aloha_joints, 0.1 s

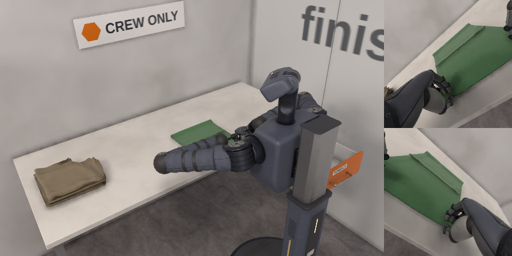R joints 77 46 -99 134 27 -84 94, 451 -122 815, 11 0 -99, 99 3 11, 10, tips 16 38 121, 21 61 124, 4 65 124, -12 62 121, -28 64 109. L joints 71 41 -93 133 25 -90 93, 446 103 815, 11 0 -99, -99 1 -11, 10, tips 16 -37 122, 21 -60 124, 4 -65 124, -13 -62 122, -28 -64 109. Torso joints 599. Base. Camera -731 952 1877, 72 -46 -51, -56 -83 -4
[1.239, 0.723, -1.630, 2.329, 0.439, -1.579, 1.618, 0.10, 0.016, -0.037, 0.122, 0.021, -0.060, 0.124, 0.004, -0.065, 0.124, -0.013, -0.062, 0.122, -0.028, -0.064, 0.109, 1.343, 0.799, -1.733, 2.337, 0.464, -1.465, 1.634, 0.10, 0.016, 0.038, 0.121, 0.021, 0.061, 0.124, 0.004, 0.065, 0.124, -0.012, 0.062, 0.121, -0.028, 0.064, 0.109, 0.599, 0.000, 0.000, 0.000]

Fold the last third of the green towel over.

[1.235, 0.723, -1.636, 2.327, 0.419, -1.576, 1.620, 0.00, 0.020, -0.065, 0.108, 0.020, -0.044, 0.118, 0.005, -0.056, 0.121, -0.013, -0.060, 0.122, -0.028, -0.062, 0.109, 1.342, 0.798, -1.733, 2.332, 0.460, -1.461, 1.633, 0.00, 0.020, 0.067, 0.107, 0.020, 0.044, 0.118, 0.004, 0.056, 0.121, -0.013, 0.061, 0.122, -0.028, 0.062, 0.109, 0.599, 0.000, 0.000, 0.000]
